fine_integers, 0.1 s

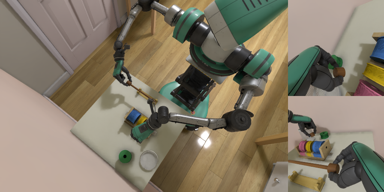R 486 -272 988, 2 78 -62, 98 11 18, 10, tips 15 28 124, 15 63 125, 7 44 66, -9 41 58, -21 41 53. L 672 -10 994, 21 11 -97, -88 44 -14, 11, tips 15 -29 124, 16 -65 125, 7 -45 63, -10 -42 56, -22 -41 51. Camera 738 100 1885, -26 -25 -93, -68 73 -1
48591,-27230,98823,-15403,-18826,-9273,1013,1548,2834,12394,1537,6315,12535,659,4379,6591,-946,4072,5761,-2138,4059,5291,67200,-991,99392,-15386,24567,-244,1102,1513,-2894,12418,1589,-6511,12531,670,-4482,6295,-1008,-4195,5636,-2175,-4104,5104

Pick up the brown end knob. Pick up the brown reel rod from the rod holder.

52131,-30686,99767,-15407,-18802,-9290,0,1933,6302,10818,2229,2756,10727,657,4377,6352,-956,4073,5740,-2140,4164,5136,65915,1130,100452,-16694,24998,-1880,0,1617,-4109,12127,1733,-5328,12216,669,-4474,6247,-1008,-4240,5590,-2148,-4141,5058
